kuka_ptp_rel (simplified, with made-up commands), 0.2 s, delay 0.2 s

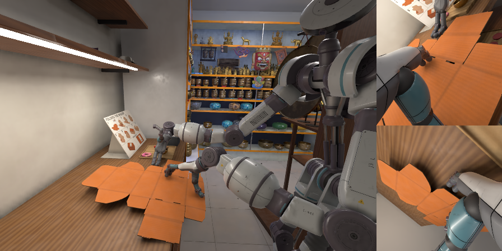R joints 46 13 6 58 75 -98 82, 786 -183 962, -2 97 24, 17 24 -96, 119, tips 21 -44 130, 30 160 131, 7 158 133. L joints 27 24 -39 108 16 -59 10, 626 8 835, 22 -1 -98, -80 57 -18, 119, tips 21 44 130, 30 -159 131, 6 -160 132. Torso joints 554. Base. Camera 601 792 1316, 1 -98 -22, -100 -2 3

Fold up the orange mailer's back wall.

R: PTP_REL {A1 -0.56, A2 -0.28, A3 -2.88, A4 1.26, A5 1.51, A6 2.41, A7 1.41}
R: SET_middle({middle_x 0.0, middle_y 1.1, middle_z -0.3})
L: PTP_REL {A1 -0.25, A2 -0.03, A3 -0.05, A4 -0.02, A5 -0.66, A6 0.44, A7 0.06}
L: SET_thumb({thumb_x 0.2, thumb_y 1.2, thumb_z 0.7})
